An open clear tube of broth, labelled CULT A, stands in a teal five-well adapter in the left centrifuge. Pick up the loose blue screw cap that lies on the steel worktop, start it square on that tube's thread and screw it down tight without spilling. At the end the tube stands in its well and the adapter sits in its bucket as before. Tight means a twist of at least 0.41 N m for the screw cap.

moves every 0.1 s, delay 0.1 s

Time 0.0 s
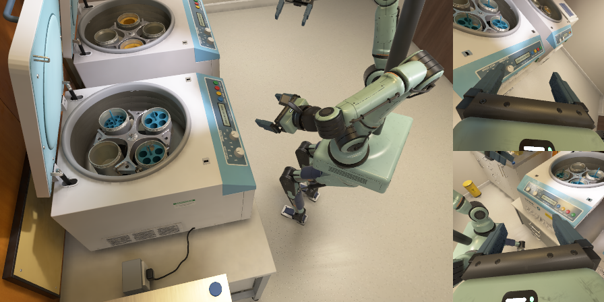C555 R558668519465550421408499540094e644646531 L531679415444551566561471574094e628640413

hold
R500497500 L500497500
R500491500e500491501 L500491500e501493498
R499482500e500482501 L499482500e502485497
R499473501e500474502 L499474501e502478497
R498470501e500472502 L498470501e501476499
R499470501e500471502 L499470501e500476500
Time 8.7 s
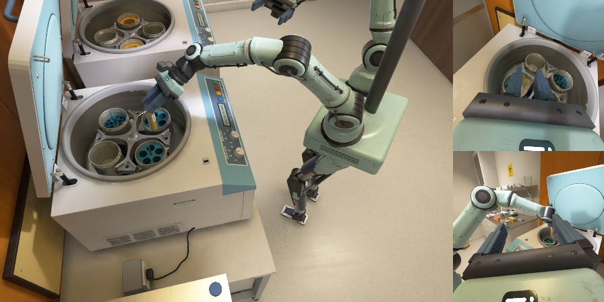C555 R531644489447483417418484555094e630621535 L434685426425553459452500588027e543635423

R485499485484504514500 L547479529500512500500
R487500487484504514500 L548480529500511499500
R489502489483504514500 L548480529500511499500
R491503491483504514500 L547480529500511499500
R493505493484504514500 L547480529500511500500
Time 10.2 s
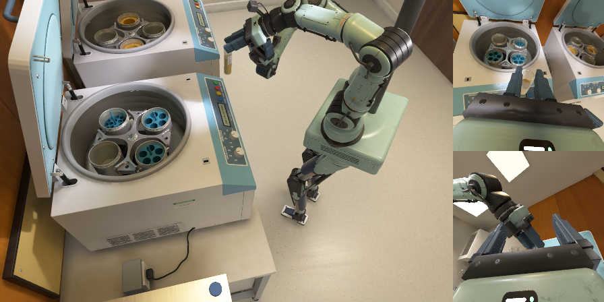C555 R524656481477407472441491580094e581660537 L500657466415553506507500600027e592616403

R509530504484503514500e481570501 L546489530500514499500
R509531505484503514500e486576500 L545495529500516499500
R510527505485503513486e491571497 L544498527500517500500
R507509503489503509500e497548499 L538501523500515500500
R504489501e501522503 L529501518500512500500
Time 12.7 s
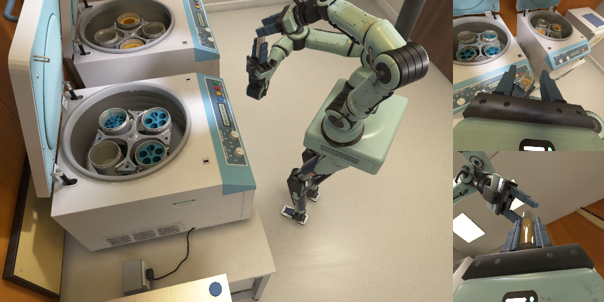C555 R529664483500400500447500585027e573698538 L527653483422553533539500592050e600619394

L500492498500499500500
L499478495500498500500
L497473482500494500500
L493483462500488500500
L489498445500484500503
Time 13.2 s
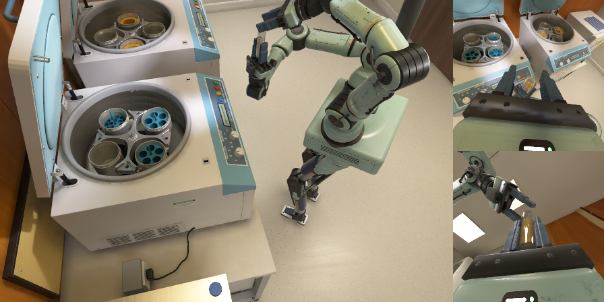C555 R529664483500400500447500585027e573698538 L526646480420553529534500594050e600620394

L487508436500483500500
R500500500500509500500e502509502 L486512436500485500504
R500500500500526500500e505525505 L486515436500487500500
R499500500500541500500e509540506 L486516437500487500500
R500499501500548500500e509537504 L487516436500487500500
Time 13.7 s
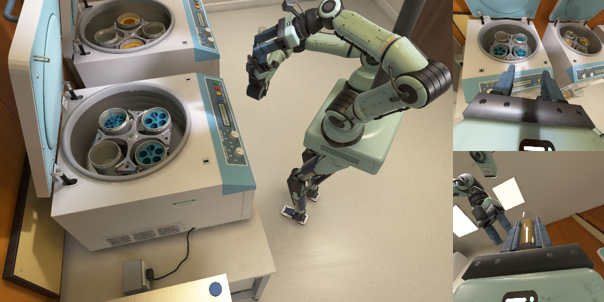C555 R529664483500400500464500593027e574701538 L520650451416553510511500599054e612625386

R500500501500549500500 L487515437500487500504
R500500500500549500500 L488515436500488500500
R500500500501549500500 L488515436499488500500
R500500500501549500500 L488517437499488500500
R500500501500549500500 L488518438500487500504
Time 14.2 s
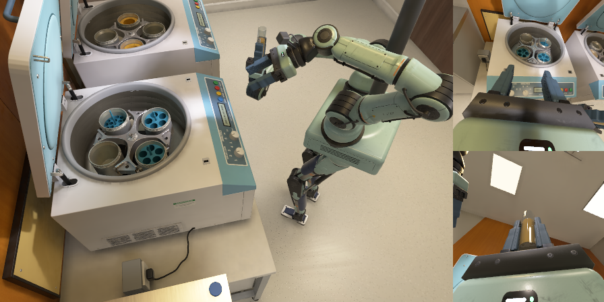C555 R528664483500400500540500592027e577712539 L514658422415553493492500600058e623632381

R500500500500549500500 L490519438500488500500
R500500499500549500500 L490519437500488500500
R500500500500549500500 L490520437500488500500
R500500500500540500500 L490521439500487500504
R500500501500524500500 L490522439500488500500e496495504
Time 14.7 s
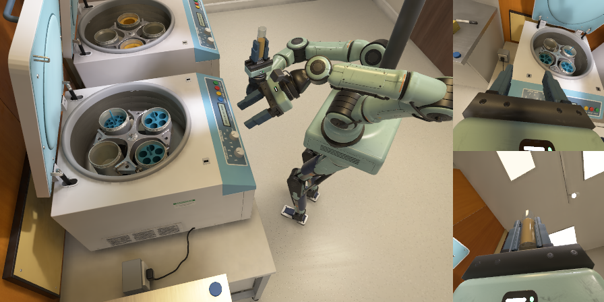C555 R529664483500400500592500538027e578716539 L510667393418553478473499596066e628634382

R500500500 L491524440499488500500e491495501
L491525440499488500500e487494500
L491526440500488500504e482494499
L491527441500488500500e479495496
L492528441500488500500e476498491
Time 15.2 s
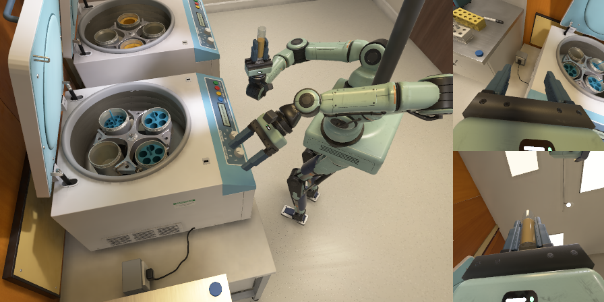C555 R528664483500400500597500525027e578717539 L505678366424553463456500590070e624631382

L491529443500489500500
L491530443500489500504
L491531443500489500500
L493531443499488501500
L493531443499488501500e473520474
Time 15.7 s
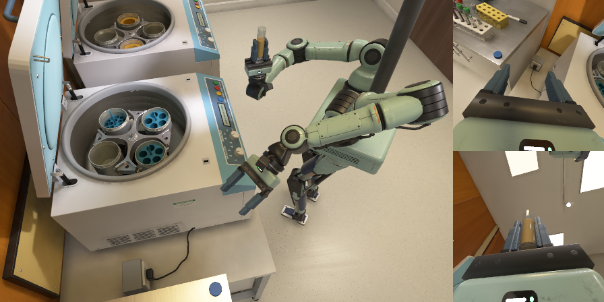C555 R528664483500400500597500525027e578717539 L502692339432554450441500581074e613632377

L492531444500488500504e474525472
L492531444500488500500e474527473
L492529445500489500500e476528475
L493528449500490500500
L494524457500491500500
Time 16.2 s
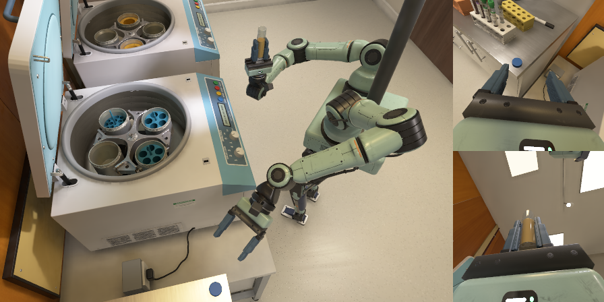C555 R529664483500400500597500525027e578717539 L500706313442553438427500569078e601642365

L495517469500493500500
L497510481499496501503
L498504492500498501500
hold
hold
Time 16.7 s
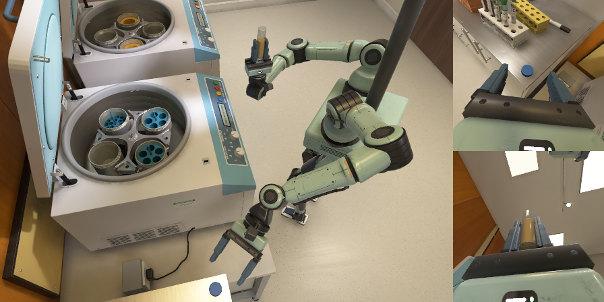C555 R529664483500400500597500525027e578717539 L498712302447553434422500563081e596651359

hold
hold
hold
L494507494500500500484
L489515487499500500471
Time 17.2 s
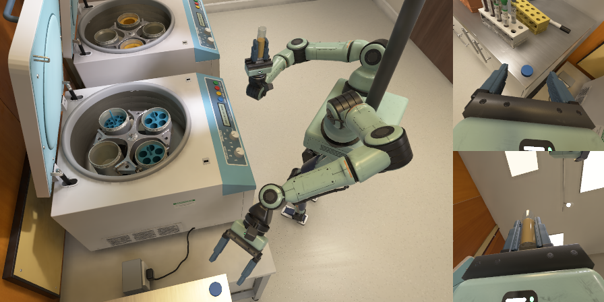C555 R529664483500400500597500525027e578717539 L498712302447553434422500562080e596651359

L485522482
L485523482
L488521486
L491518490
L494515493
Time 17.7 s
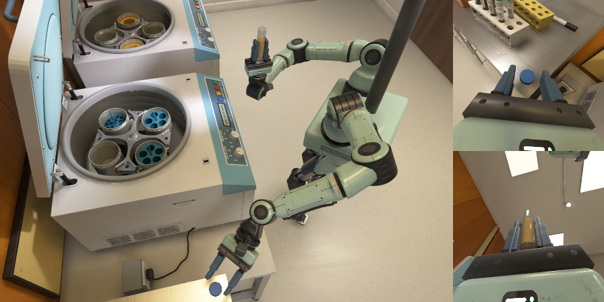C555 R529664483500400500597500525027e578717539 L492722295447553433422500562052e590661354

L495512495500500500497
L497508497
hold
L500501500
hold
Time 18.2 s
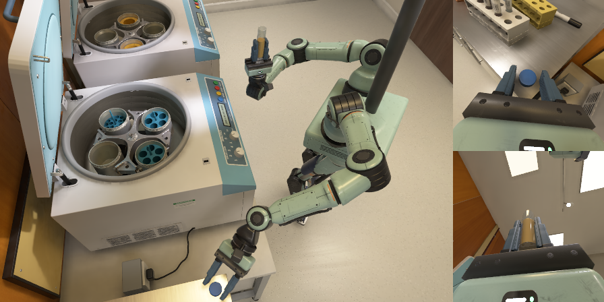C555 R529664483500400500597500525027e578717539 L490726293447553433422500562049e588666353

L500500500500500500475
L500500500
hold
hold
hold
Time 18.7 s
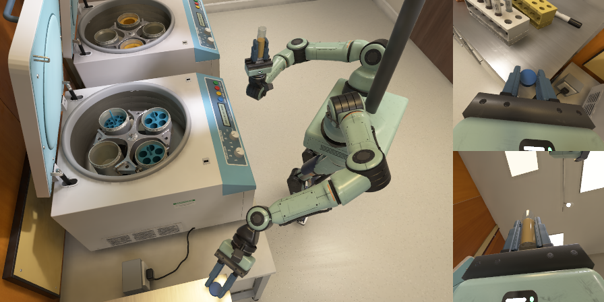C555 R529664483500400500597500525027e578717539 L491726293447553433422500562034e588666353

hold
L501484502
L501468505
L503453515500502500500
L505450526500504500500e511452523
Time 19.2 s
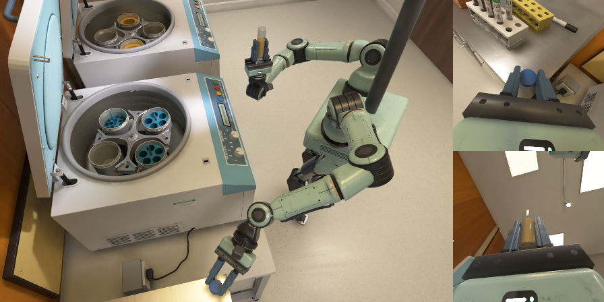C555 R529664483500400500597500525027e578717539 L491719294447553434422500563034e588663354

L509454539500507500500e517451526
L510462548500509500500
L512468554500510499500
L512470556500511499500
L512470557500511500500
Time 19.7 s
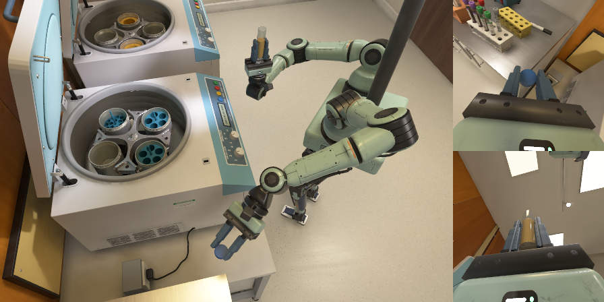C555 R528664483500400500597500525027e578717539 L494701311440552439429500570034e596642365

L511470557501511500500
L512469557501511500500e530477529
L512469556500511500500e532483526
R500500500 L513469557500511500500e535490521
L513469557500511500500
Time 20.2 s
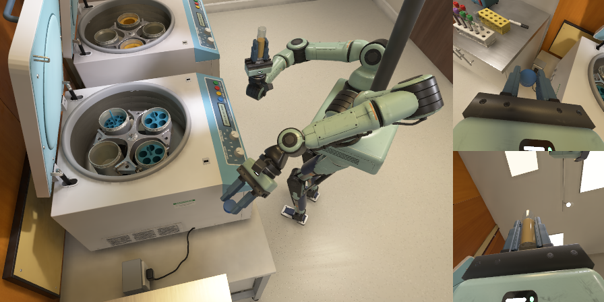C555 R529664483500400500597500525027e578717539 L500686339431553451443501582034e609630379

L513470558500512500500
L513471558500512500500
L514472558500511501500
L514473558500511501500
L515475559500511500500e525512498
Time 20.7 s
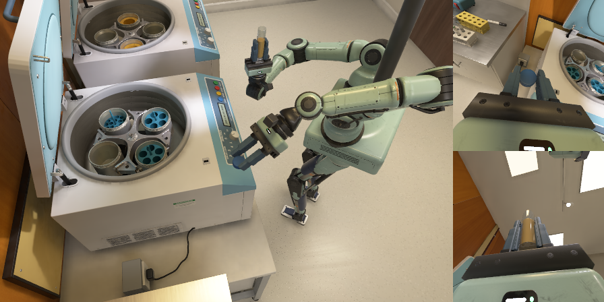C555 R528664483500400500597500525027e578717539 L506674366423553464458501591034e624629386

L515476560500512500500e520514494
L515477561501512500500e517513493
L515478561501512500500e511511493
L516479561500511500500
L517480561500512500500
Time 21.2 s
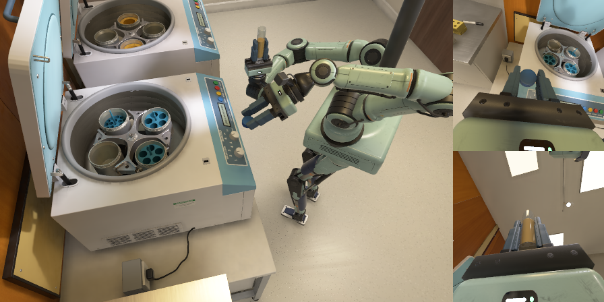C555 R528664483500400500597500525027e578717539 L513664394418553478475501597034e633633385

L518480562500512501500
L517481563501512500500
L517483563501512500500
L517484562501512500500
L518484562500512501500
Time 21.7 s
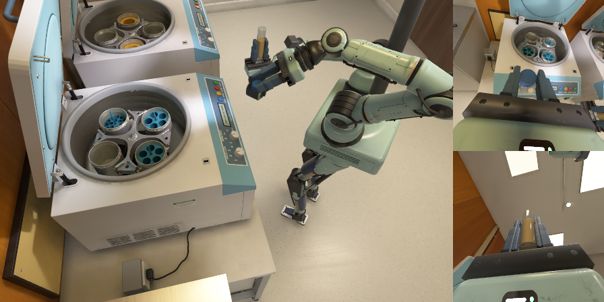C555 R528664483500400500597500525027e578717539 L521656422416554494493501600034e632634384

L518483563500512501500
L519484563500512500500
L519484562501512500500
L519486561501513500500
L518489561501513500500
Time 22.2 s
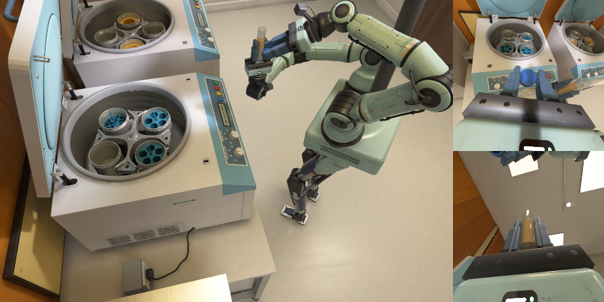C555 R528664483500400500597500525027e578717539 L528649448416553507509501600034e625629386

L517493560500515500500
L515497557500516500500
L513499548500516500500
L511500537501513500500
L507500522501508500500
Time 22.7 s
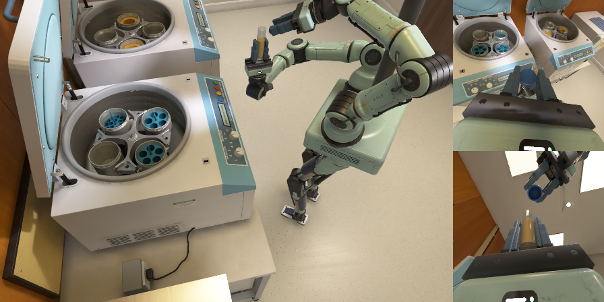C555 R528664483500400500597500525027e578717539 L536646476420553528534501594034e615623391

L503500510
L501500502500501500500
L500500500
hold
hold
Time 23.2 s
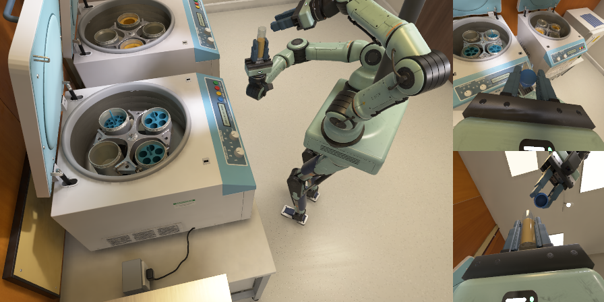C555 R528664483500400500597500525027e578717539 L537647480422553532538500592034e612622392

L500500500
hold
hold
R500500500500500500490 L491500503501500504500
L482499507503500507500
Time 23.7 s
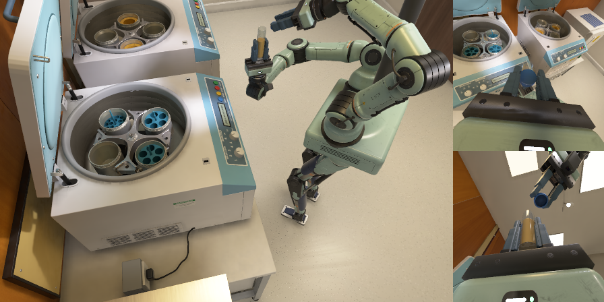C555 R528664483500400500597500525027e578717539 L537646480422553532538500592034e612622392

L476500509504500510500
L477500510504500509500
L484504507503500507500
R500500500500501500500 L492507503
R500500500500507500500 L498508500
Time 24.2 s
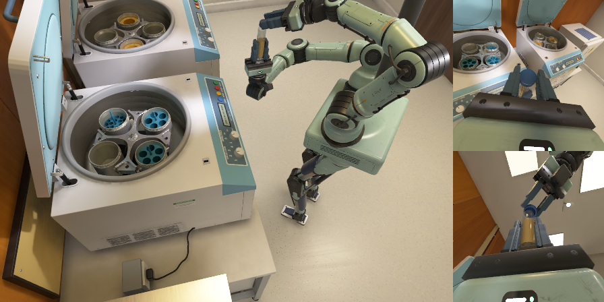C555 R528664483500400500597500525027e578717539 L528647483416541535538500592034e612620396

R500500500500513500500 L500507500
R500500500500518500500 L498504501
R500499500500519500500 L496502502499500499500
R500499500500519500500 L495502502497500493500
R500500500500518500500 L496503501495500487500
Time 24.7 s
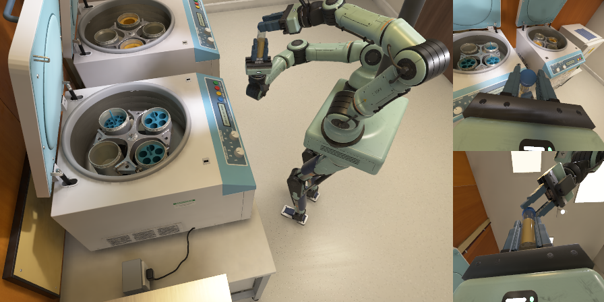C555 R528664483500400500600500506027e578718539 L527649484416541535538500592034e613619397

R500500500500512500500 L499506500495500488500
L501508499
L502507499
hold
R500499500
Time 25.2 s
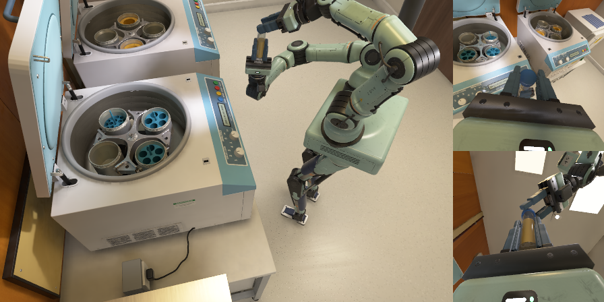C555 R529664483500400500599500490027e579719538 L527652484421553532538500592034e607618398

hold
hold
hold
hold
R499499500500478499500
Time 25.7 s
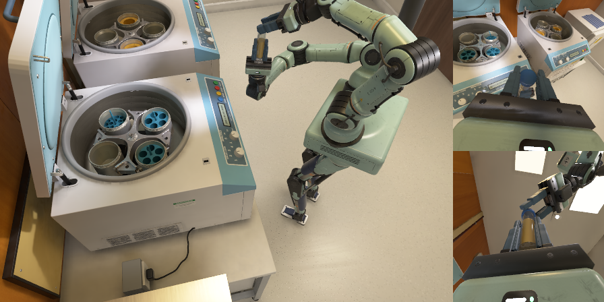C555 R529664483500400500599500490027e579719538 L527652484421553532538500592034e607618398

R499499500500456500500
R500499500500440500500
R500499500500438500500
R500499500500437499500
R499499500500437500500
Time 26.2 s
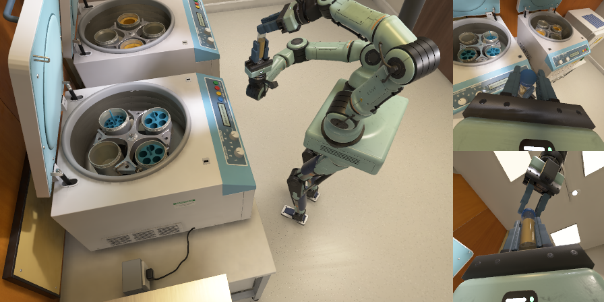C555 R529665483500400500581500558027e578716539 L527652484421553532538500592034e607618398

R499499500500437500500
R499499500500437500500
R500499500500436500500e497488502
R500499500500436500500
R500499500500437500500
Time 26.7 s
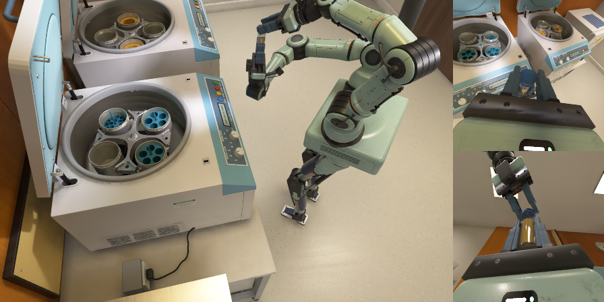C555 R529664483500400500495500600027e577712539 L527652483421553532538500593034e607618398

R499499501500437500500
R500499500500437500500e501502501
R500499500500437500500
R500499500500437499500
R499499501500437499500
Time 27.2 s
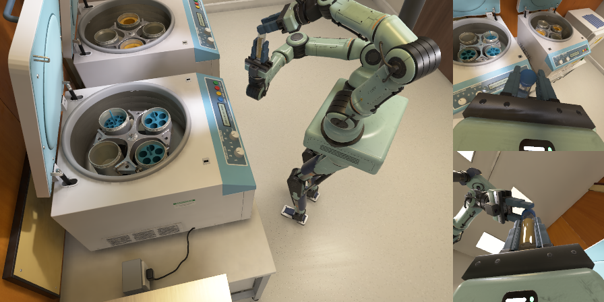C555 R529664483500400500414500551027e576710539 L527652483421553532538500592034e607618398

R500499500500436500500
R500499500500436500500e502505499
R500499500500436500500
R500500500500437499500
R500499500500437500500
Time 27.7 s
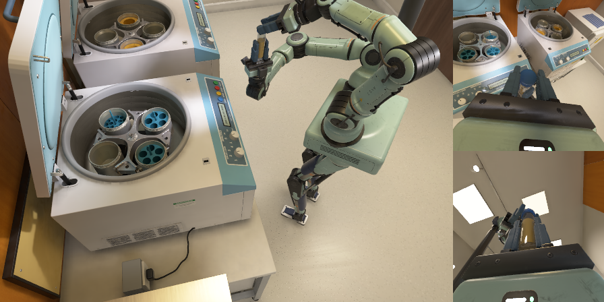C555 R529664483500400500411500455027e576710539 L527652484421553532538500592034e607618398

R499500500500439500500
R499500501500446500500e500504501
R500500500500456500500e502510501
R500500500500468499500
R500501501500477499500
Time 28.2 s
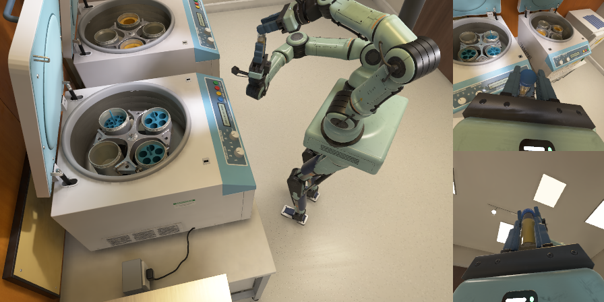C555 R529664483500400500468500405027e576710539 L527652483421553531537500593034e607618398

R500500501500486500500
hold
R500500501499496500500
R500500501
hold
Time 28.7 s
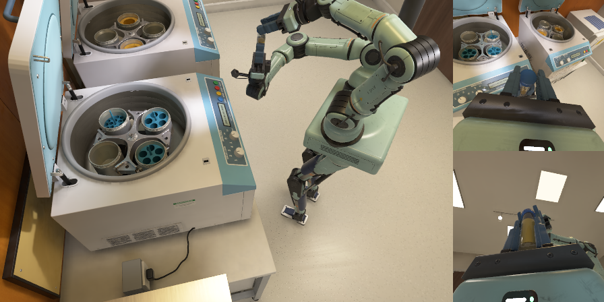C555 R528664483500400500487500401027e576710539 L527652483421553531536500593034e607618398

R500500500500498500540
R500500501500498500540
R500500501500498500540
R500500501499498500540
R500500500499498500540
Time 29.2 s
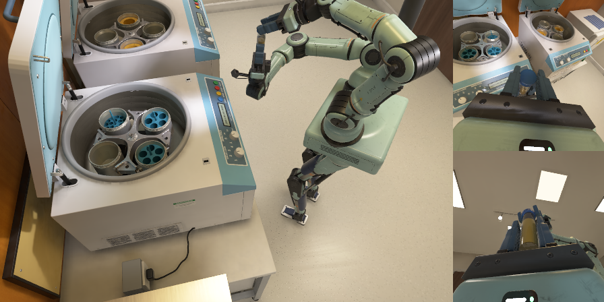C555 R528664483500400500488500401050e576710539 L527652483421553531537500593034e607618398

R500500499500499500529
hold
hold
R500502500 L498500499
R500514500 L486499491500495500500
